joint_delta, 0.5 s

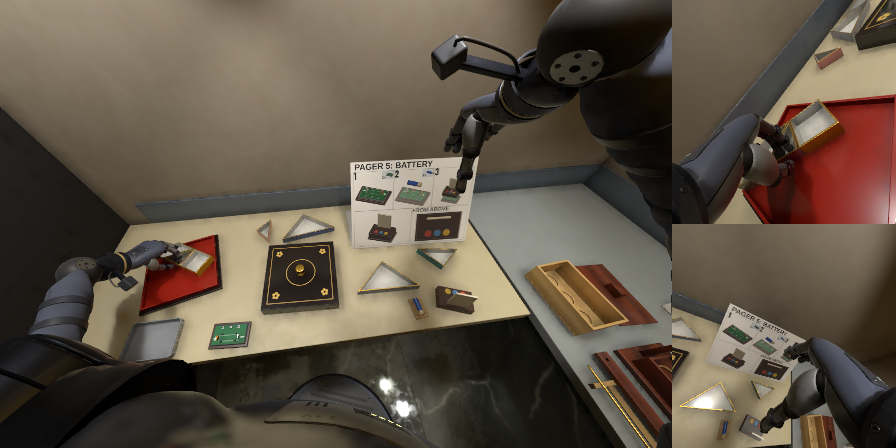R joints 88 35 -53 117 65 -113 67, 492 -127 447, 0 0 -100, 100 0 0, 96, tips 15 -12 123, 21 106 124, 4 106 125, -13 107 122, -28 104 102. L joints -18 41 36 77 83 -56 -60, 392 607 40, 20 -1 -98, -96 18 -20, 11, tips 14 -33 124, 23 -59 125, 6 -59 125, -10 -42 58, -22 -41 53. Torso joints 771. Base. Camera 126 15 678, 63 12 -76, 19 -98 0

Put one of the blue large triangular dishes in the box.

R500501500500500501499500t500500500 L473518507588461494596504t500501500i500497500m501497501r500501507l500501505
